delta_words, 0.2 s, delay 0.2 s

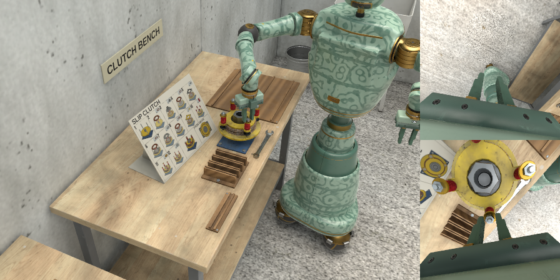R 155 1113 1513, 0 100 1, 91 0 41, 25. L 732 1057 1289, 0 100 1, -97 0 24, 27. Base. Camera 1273, 0 63 78, 100 1 0

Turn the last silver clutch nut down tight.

R right 0 ccw 50 open 1 L right 0 B500500500
